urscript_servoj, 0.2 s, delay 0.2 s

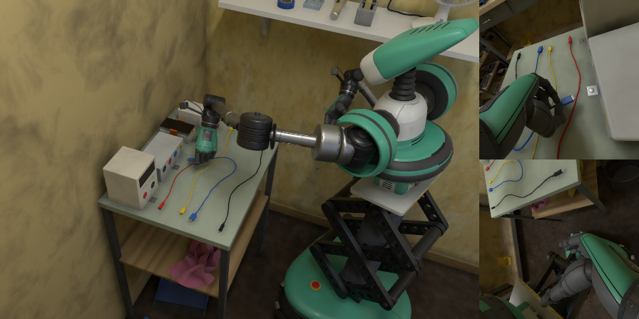R joints 12 20 -7 137 -99 112 -103, 259 -43 924, -73 64 -24, 55 32 -77, 96, tips 15 -12 123, 21 106 124, 4 106 125, -13 107 122, -28 104 102. L joints 107 43 -118 74 -98 100 -12, 553 393 826, 18 11 -98, 70 -71 5, 0, tips 18 -43 106, 18 -58 107, 7 -45 66, -10 -42 58, -22 -41 53. Torso joints 200. Base. Camera -314 1150 1901, 48 -55 -68, -71 -70 6
servoj([0.2133, 0.3466, -0.1298, 2.3913, -1.7226, 1.9585, -1.7955]) # right
rq_move(0) # right
set_thumb([0.015, -0.012, 0.123]) # right
set_index([0.021, 0.106, 0.124]) # right
set_middle([0.004, 0.106, 0.125]) # right
set_ring([-0.013, 0.107, 0.122]) # right
set_little([-0.028, 0.104, 0.102]) # right
servoj([1.8716, 0.7554, -2.0574, 1.2912, -1.7102, 1.7402, -0.2082]) # left
rq_move(255) # left
set_thumb([0.018, -0.043, 0.106]) # left
set_index([0.018, -0.058, 0.107]) # left
set_middle([0.007, -0.045, 0.066]) # left
set_ring([-0.010, -0.042, 0.058]) # left
set_little([-0.022, -0.041, 0.053]) # left
set_torso([0.200])
set_base([0.000, 0.000, 0.0000])

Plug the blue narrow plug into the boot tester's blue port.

servoj([1.9342, 0.9002, -2.1149, 1.5971, -1.8720, 1.6767, -0.3081]) # left
set_thumb([0.018, -0.045, 0.105]) # left
set_index([0.018, -0.056, 0.106]) # left
set_middle([0.007, -0.045, 0.065]) # left
set_ring([-0.010, -0.042, 0.059]) # left
set_little([-0.021, -0.040, 0.053]) # left
set_base([0.000, 0.000, -0.0002])
